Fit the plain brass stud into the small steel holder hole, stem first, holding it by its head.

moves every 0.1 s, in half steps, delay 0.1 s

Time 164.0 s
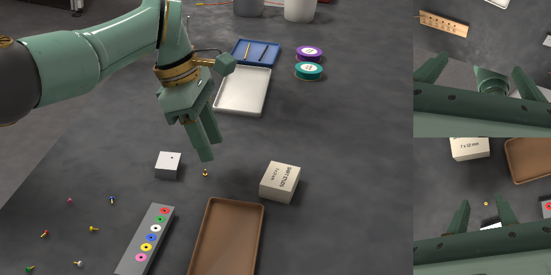C533 R504632440527596492473500404044e445575388 L482585507500600500491500400110e438549562

R494522502510500540500
R493516500506500525500
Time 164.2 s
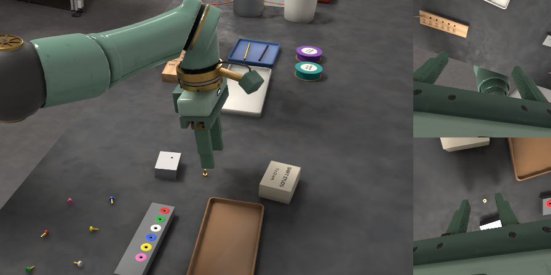C533 R504635440508600497474500404044e445577395 L482585507500600500491500400110e438549562

R494508499505500514500
R496504498502500506500
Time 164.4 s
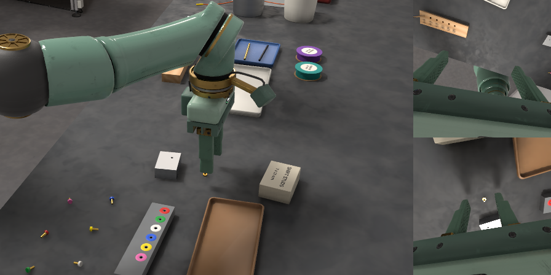C533 R503636440500600500474500403044e445578397 L482585507500600500491500400110e438549562

hold
hold
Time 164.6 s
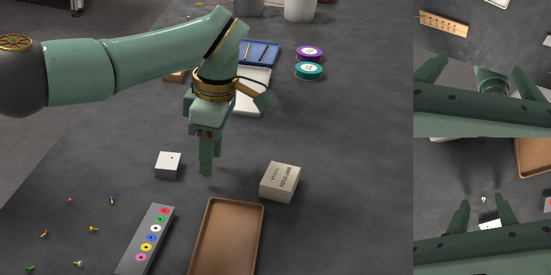C533 R503637440498600501474500403044e445578397 L482585507500600500491500400110e438549562

R500498500
hold
R500498500500500500480
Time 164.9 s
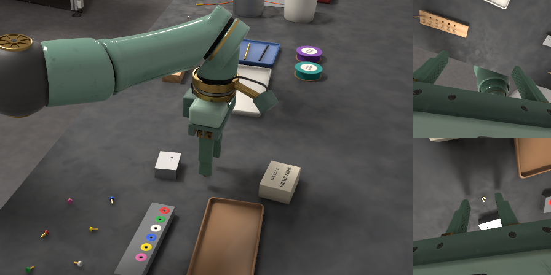C533 R503637440498600500474500404044e445578397 L482585507500600500491500400110e438549562

R506502505
R510508510499498498500
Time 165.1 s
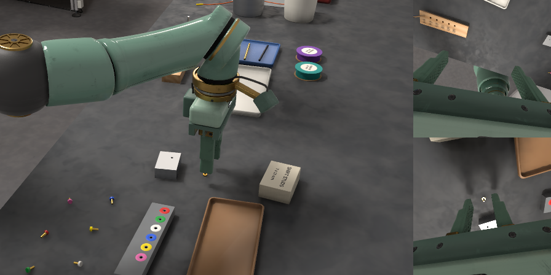C533 R504637441498600501474500403024e445578399 L482585507500600500491500400110e438549562

R511510512
R511508512498500497500
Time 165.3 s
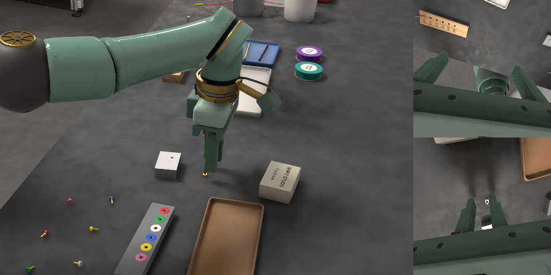C533 R505638442498600500475500403024e445579403 L482585507500600500491500400110e438549562

R507504510
R505504506
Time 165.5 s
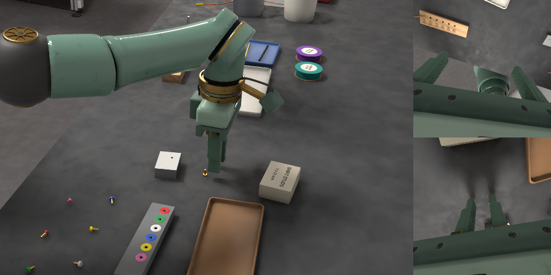C533 R506639443499600499474499403024e444579406 L482585507500600500491500400110e438549562

R500504503
R494502502
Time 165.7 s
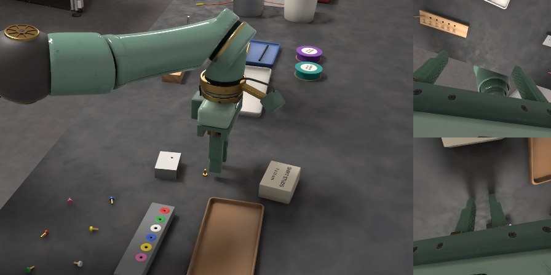C533 R506640443499600499474499403024e444580407 L482585507500600500491500400110e438549562

R491500502
R490500503
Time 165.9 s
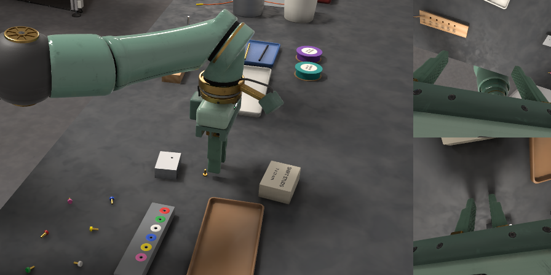C533 R506640444500600499474499403024e444580405 L482585507500600500491500400110e438549562

R491500502
R491500502
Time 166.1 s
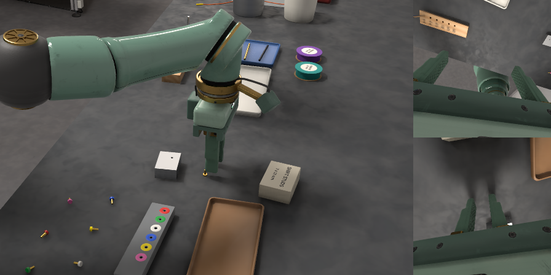C533 R505640444500600499474499403024e445580404 L482585507500600500491500400110e438549562

R490498503
R490498503
